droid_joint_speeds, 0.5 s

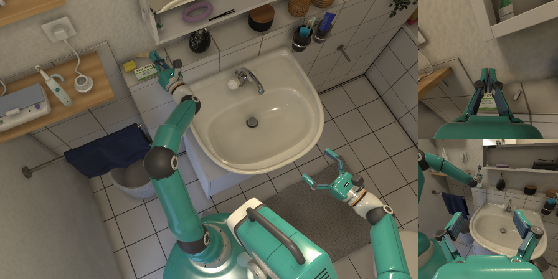R joints 5 -12 132 79 62 55, 385 -83 1153, 41 91 -7, 91 -41 6, 96. L joints 14 20 102 42 -63 -70, 587 545 1114, 57 82 4, 77 -52 -36, 1. Torso joints 447. Camera -1 115 2135, 33 12 -94, 35 -94 0

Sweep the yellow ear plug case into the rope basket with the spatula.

[0.00, 0.00, 0.00, 0.00, 0.00, 0.00, 0.00, -0.06, 0.09, -0.54, 0.77, 0.09, -0.17, 1.00, 0.000]
